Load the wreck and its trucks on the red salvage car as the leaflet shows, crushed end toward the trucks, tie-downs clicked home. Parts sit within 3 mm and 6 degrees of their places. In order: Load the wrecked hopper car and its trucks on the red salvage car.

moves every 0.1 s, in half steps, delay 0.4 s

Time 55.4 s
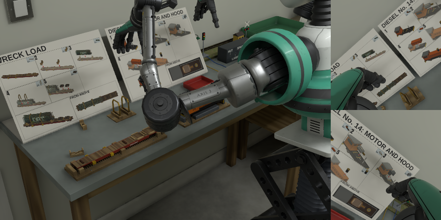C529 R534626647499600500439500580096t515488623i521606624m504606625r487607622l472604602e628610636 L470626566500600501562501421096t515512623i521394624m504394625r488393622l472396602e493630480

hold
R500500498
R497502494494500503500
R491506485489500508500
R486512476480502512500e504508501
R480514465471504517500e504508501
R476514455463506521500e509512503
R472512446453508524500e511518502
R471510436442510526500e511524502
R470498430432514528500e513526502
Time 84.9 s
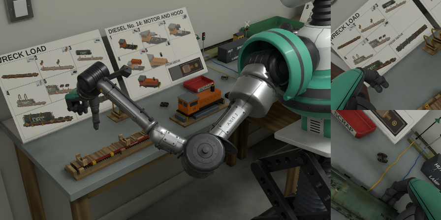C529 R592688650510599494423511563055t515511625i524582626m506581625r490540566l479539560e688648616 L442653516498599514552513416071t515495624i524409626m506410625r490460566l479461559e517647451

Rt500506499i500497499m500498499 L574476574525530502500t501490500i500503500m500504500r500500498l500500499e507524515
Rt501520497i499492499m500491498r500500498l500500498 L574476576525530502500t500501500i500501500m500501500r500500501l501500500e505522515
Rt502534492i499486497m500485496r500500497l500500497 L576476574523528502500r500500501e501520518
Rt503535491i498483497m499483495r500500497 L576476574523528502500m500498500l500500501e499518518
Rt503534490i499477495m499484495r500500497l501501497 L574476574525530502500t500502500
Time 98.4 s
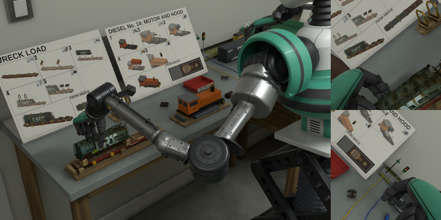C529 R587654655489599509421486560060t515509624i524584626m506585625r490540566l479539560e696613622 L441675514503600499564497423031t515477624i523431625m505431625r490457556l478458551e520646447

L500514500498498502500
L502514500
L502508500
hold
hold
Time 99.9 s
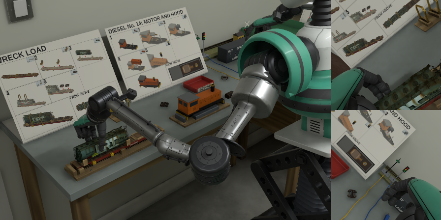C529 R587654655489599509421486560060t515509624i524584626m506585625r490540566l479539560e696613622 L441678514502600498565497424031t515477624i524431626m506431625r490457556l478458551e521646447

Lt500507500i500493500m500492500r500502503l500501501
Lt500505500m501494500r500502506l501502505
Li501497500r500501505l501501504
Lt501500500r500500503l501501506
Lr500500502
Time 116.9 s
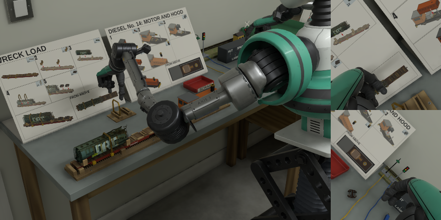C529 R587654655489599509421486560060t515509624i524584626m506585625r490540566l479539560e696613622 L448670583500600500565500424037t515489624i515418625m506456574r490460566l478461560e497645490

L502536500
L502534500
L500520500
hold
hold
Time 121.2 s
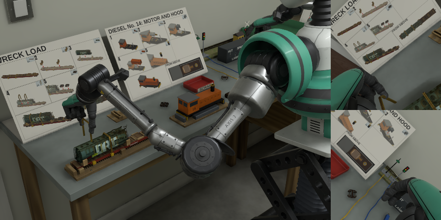C529 R587654655489599509421486560060t515509624i524584626m506585625r490540566l479539560e696613622 L436659510498600501565502424024t515481624i514428625m506455563r490457556l478458551e515649454

L502538500500502498500
L502550500
L500550500
L500550500t500479495
L500544500
L500524500
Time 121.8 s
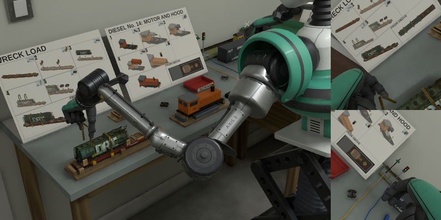C529 R587654655489599509421486560060t515509624i524584626m506585625r490540566l479539560e696613622 L436664509500600500564500423024t515481624i514428625m506455563r490457556l478458551e517651454

L500508500
hold
hold
L502502500
L502506500
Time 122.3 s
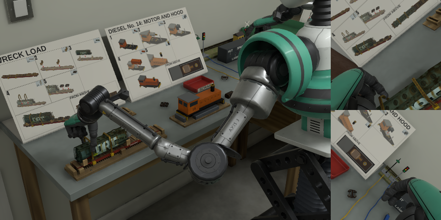C529 R587654655489599509421486560060t515509624i524584626m506585625r490540566l479539560e696613622 L436674509500600500564500423024t514481624i514428625m506455563r490457556l478458551e520654454

L502506500
hold
hold
hold
L500504500502498500500
L498508500
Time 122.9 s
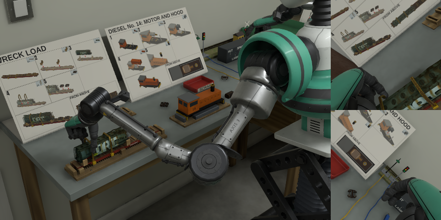C529 R587654655489599509421486560060t515509624i524584626m506585625r490540566l479539560e696613622 L436675509500600500564500423024t514481624i514428625m506455563r490457556l478458551e520655454

L498510500
L500508500
hold
hold
hold
Lt502482496i503518496
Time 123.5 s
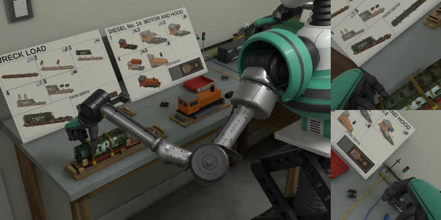C529 R587654655489599509421486560060t515509624i524584626m506585625r490540566l479539560e696613622 L436677509500600501565501424024t514481624i514428625m506455563r490457556l478458551e521655455

Lt501493499i501507499
Lt500501500i499500500
Lt500501500i500499500
Lt500501500i500498500
Lt500502500i500498500
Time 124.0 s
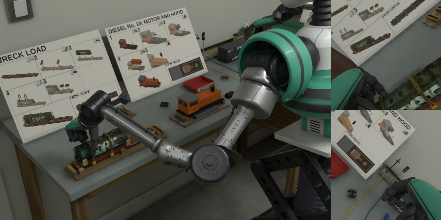C529 R587654655489599509421486560060t515509624i524584626m506585625r490540566l479539560e696613622 L436677509500600501565501424024t514481624i515428625m506455563r490457556l478458551e521655455

Lt500504500i500496500m500500501
Lt500504500i500495500m500501505r500501502l500501501
Lt501503500i501496500m500502507r500502506l501502505
Lt501501500m500501507r500501505l500502504
Lm500500506r500503504l501501506
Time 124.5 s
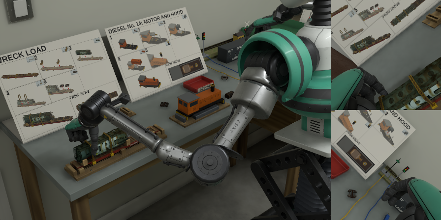C529 R587654655489599509421486560060t515509624i524584626m506585625r490540566l479539560e696613622 L436677509500600501565501424028t514483624i514425625m506455563r490457556l478458551e521655455

Lr500502504
Lm500500503l501500504
hold
L500498500r500499501
Lr500499501
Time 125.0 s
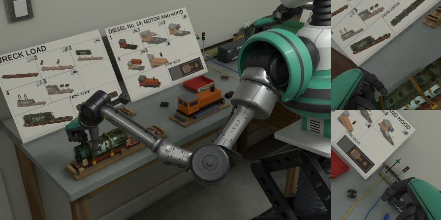C529 R587654655489599509421486560060t515509624i524584626m506585625r490540566l479539560e696613622 L436677509500600501565501424034t514487624i515420625m506457572r490460562l478461557e521655455

L500496500r500499501
L500478500
L500456500
L507444517500502500500
L515444538498504500500
L528460566498506500500
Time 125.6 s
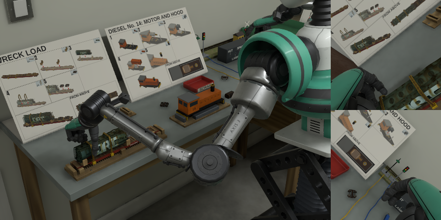C529 R587654655489599509421486560060t515509624i524584626m506585625r490540566l479539560e696613622 L436676509500600501565501424034t514487624i515420625m506457574r490460566l479460560e521655455

L536478589500510500500e477480506
L540490601500512500500
L542492604500512500500
L542492604502512500500
L543490606502512500500
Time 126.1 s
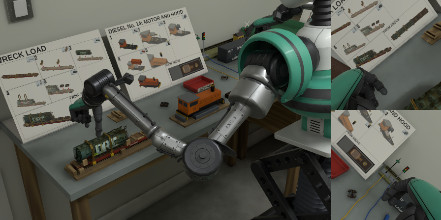C529 R587653655489599509421486560060t515509624i524584626m506585625r490540566l479539560e696613622 L440665519499600500562500422034t514487624i515420625m506457574r490460566l479460560e516651455

L543490606502512500500
L542492604502512500500
L541492605502512500500
L541492605502510500500
L541490607502510500500
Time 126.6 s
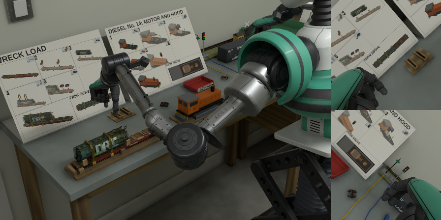C529 R587653655489599509421486560060t515509624i524584626m506585625r490540566l479539560e696613622 L450663546499600500553500415034t514487624i515420625m506457574r490460566l479460560e508644459

L541492609502512500500
L543490608502514500500
L543490606502512502500
L543490606502512502500
L543490606502512500500
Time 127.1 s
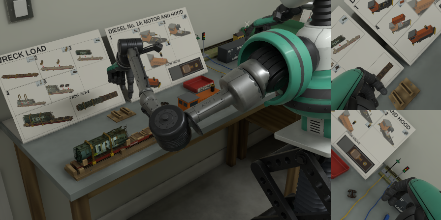C529 R587654655489599509421486560060t515509624i524584626m506585625r490540566l479539560e696613622 L461661573500600499545499411034t514487624i515420625m506457574r490460566l479460560e498640474

L542490604502512500500
L542490604500512502500
L542490602500512502500
L540490601502510500500
L533494586502508500500
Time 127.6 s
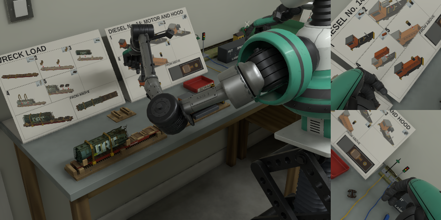C529 R587654655489599509421486560060t515509624i524584626m506585625r490540566l479539560e696613622 L473658604501600500534500406034t514487624i515420625m506457574r490460566l479460560e497645506

L525496565502506502500
L514498534502504502500
L506498511
L500498500
hold
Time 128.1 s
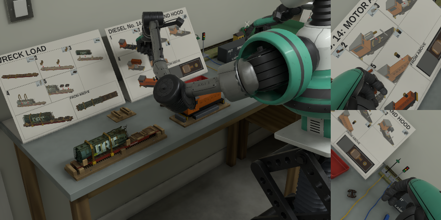C529 R587654655489599509421486560060t515509624i524584626m506585625r490540566l479539560e696613622 L482657626500600499526499403034t514487624i515420625m506457574r490460566l479460560e501642525

hold
B498504506
B494512517
B489521531
B484530544
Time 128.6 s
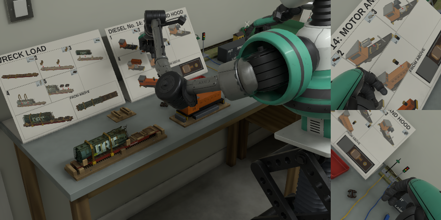C529 R587654655489599509421486560060t515509624i524584626m506585625r490540566l479539560e696613622 L483656629500600500524500403034t514487624i515420625m506457574r490460566l479460560e502641529

B480538556
B476543564
B474546569
B473547571
B475546569
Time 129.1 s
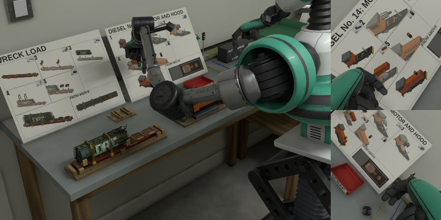C529 R570654642488599507415486551060t515509624i524584626m506585625r490540566l479539560e684613620 L468656605500600500534500406034t514487624i515420625m506457574r490460566l479460560e498641512

B476543564
B480538556
B484531546
B489522532
B494512517
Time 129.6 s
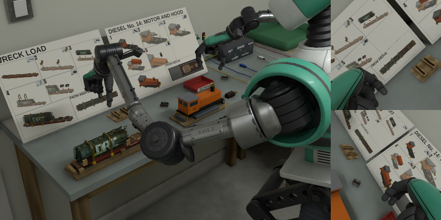C529 R529653598487599504405486527060t515509624i524584626m506585625r490540566l479539560e643613606 L441656535500600500558500418034t514487624i515420625m506457574r490460566l479460560e495641449

hold
hold
hold
hold
hold
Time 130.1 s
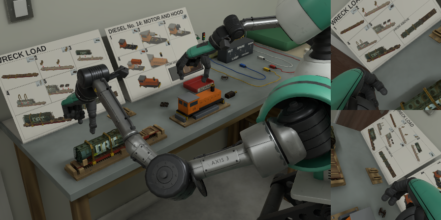C529 R518653578486599503403486518060t515509624i524584626m506585625r490540566l479539560e630613598 L436656507500600501566501425034t514487624i515420625m506457574r490460566l479460560e499642428

hold
hold
L500502502
L500518500t501494500i500506500
L500536500t501488500i500512500
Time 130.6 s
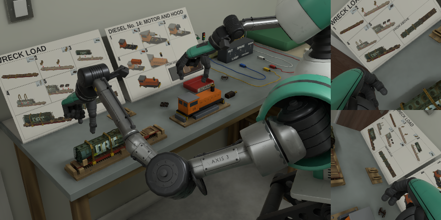C529 R518653579486599503403486518060t515509624i524584626m506585625r490540566l479539560e630613598 L436656508500600500566500425034t514487624i515420625m506457574r490460566l479460560e498641428

L500544500t500488500i500512500
L500540500t500489500i500512500
L500524500t500490500i501512500
Lt500490500i500506500
Lt500496500i501505500
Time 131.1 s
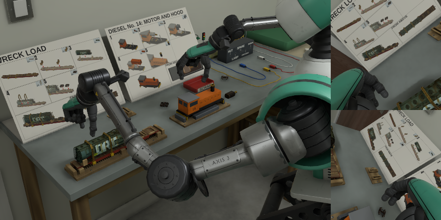C529 R518654580486599503403486518060t515509624i524584626m506585625r490540566l479539560e630613598 L436661509500600500566500424022t515479625i515428626m506457574r490460566l479460560e499643428

Lt500496500i500503500
Lt500496498i501507498m500500499l500500499
Lt500498500i500501500m500499500l500501500
hold
L500498498
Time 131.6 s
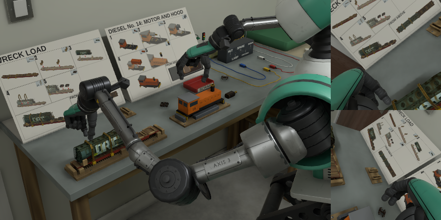C529 R518654580486599503403486518060t515509624i524584626m506585625r490540566l479539560e630613598 L436665509500600500566500425003t515466625i516440626m506457574r490460566l479460560e500645427

hold
Lm500501500
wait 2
L498508502
L497516505500502500500
L497522505
L497518505
L498516502
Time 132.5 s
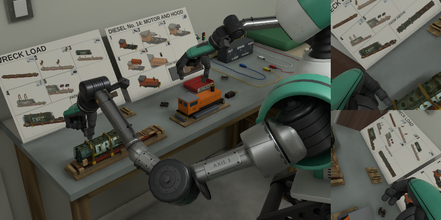C529 R518654580486599503403486518060t515509624i524584626m506585625r490540566l479539560e630613598 L436665509500600500566500425000t515465625i516442626m506457574r490460566l478461560e500645427

L500516500
L502520498
L500524498
L500526498
L498522498
